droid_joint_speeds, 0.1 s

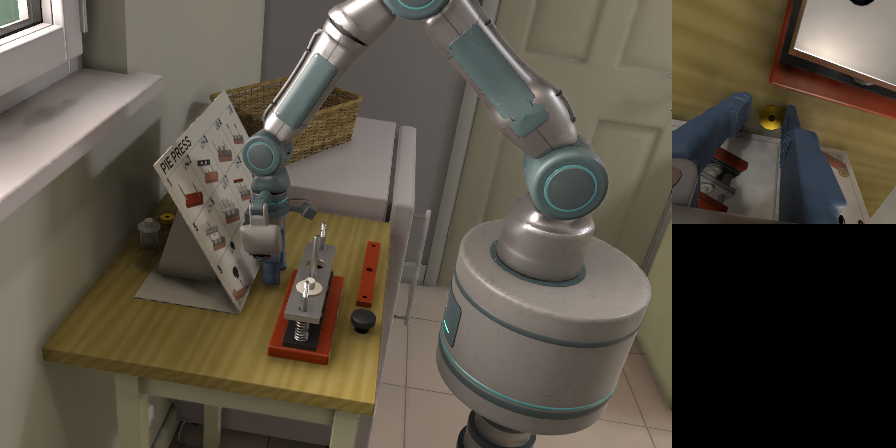R joints -1 41 111 10 35 -8, 513 30 15, -11 10 -99, 1 100 10, 41. Torso joints 170. Base. Camera 348 1070 710, 5 -88 -47, -99 -11 11

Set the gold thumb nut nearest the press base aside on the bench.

[0.00, 0.01, -0.01, 0.01, 0.01, -0.01, 0.79, 0.000, 0.000, 0.000, 0.00]
